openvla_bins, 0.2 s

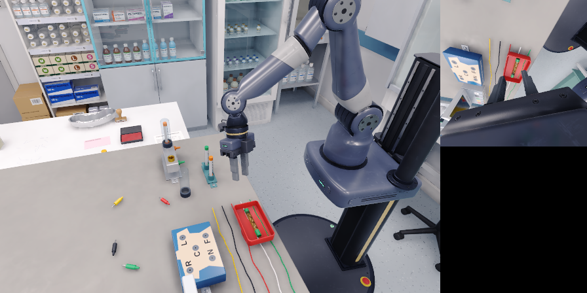R 62 84 853, 10 95 29, 67 -28 69, 36. Base. Camera 730, 1 -79 -61

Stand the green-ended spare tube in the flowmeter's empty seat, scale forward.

107 105 152 143 74 114 82 128 128 128
